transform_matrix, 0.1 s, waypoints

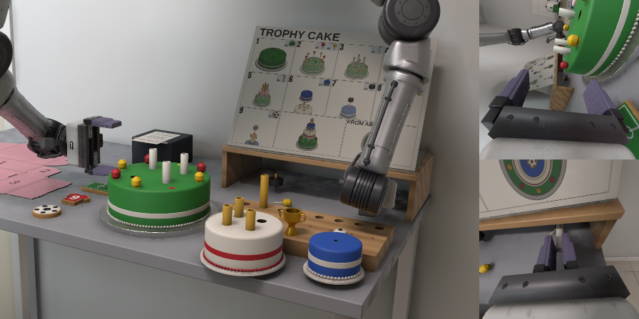R -95 -408 58, 77 -55 -31, -58 -81 0, 14. L 148 96 110, -64 -77 0, 0 0 -100, 94. Base. Camera -1219 235 465, 92 -29 -26, -29 -96 4
right matrix: 0.254 -0.584 0.771 -0.095 -0.184 -0.812 -0.555 -0.408 0.949 -0.001 -0.314 0.058; gripper: 0.014
left matrix: -0.767 -0.001 -0.641 0.148 0.641 0.000 -0.767 0.096 0.001 -1.000 0.000 0.110; gripper: 0.094
base: 0.000 0.000 0.000

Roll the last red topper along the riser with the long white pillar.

right matrix: 0.240 -0.589 0.772 -0.118 -0.177 -0.808 -0.562 -0.382 0.954 -0.002 -0.298 0.061; gripper: 0.010
left matrix: -0.769 0.001 -0.639 0.148 0.639 0.006 -0.769 0.096 0.003 -1.000 -0.006 0.111
